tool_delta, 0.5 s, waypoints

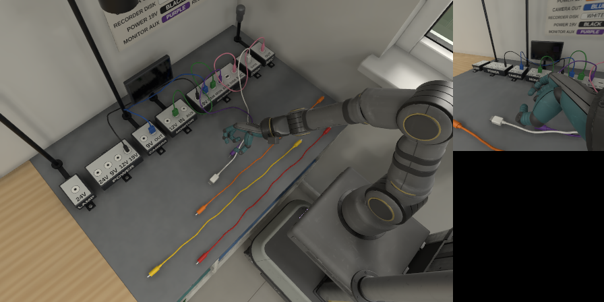R 46 758 385, -53 70 -48, -70 -4 71, 13, tips 15 21 90, 15 57 92, 6 37 63. Base. Camera 1655, 4 90 44, 100 -5 0

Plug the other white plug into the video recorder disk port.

R486485556508497500501t500500500m500500500
